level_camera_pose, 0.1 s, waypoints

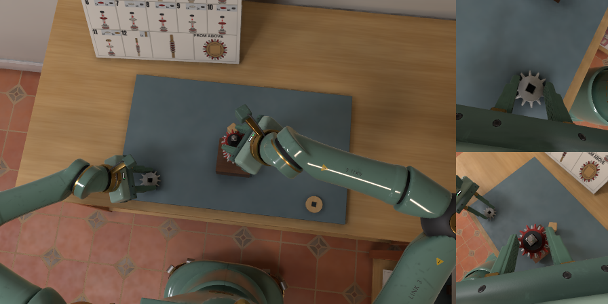R -3 882 227, -47 82 33, 55 -2 83, 43. L -232 1091 171, 56 82 12, 22 -1 -98, 39. Base. Camera 1125, -2 98 22, 100 2 0
R499720307453582533555498583043 L442773293556582512522499402039 B500500500

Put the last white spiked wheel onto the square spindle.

R500720306453582533555498583043 L442772293557582512522498403029
